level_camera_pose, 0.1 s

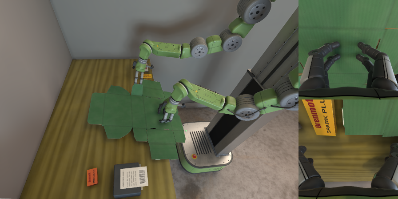R -49 720 815, -27 96 -3, 12 0 -99, 126, tips 18 -101 127, 18 102 129, -18 101 129, -18 -100 130. L 132 749 508, -27 96 -3, 12 0 -99, 44, tips 19 31 147, 18 -29 147, -18 -29 147, -18 30 147. Base. Camera 1546, 5 76 65, 100 -7 0
R488680454473596497512500401126t500500500i500500500m500500500r500500500 L533687377473596497512500401044t500500500i500500500m500500500r500500500 B500500500

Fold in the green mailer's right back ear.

R488678448484599498512500401126i500501499m500503497r500498498 L533690376484599498512500401047t500499500i500497502m500496501r500501501
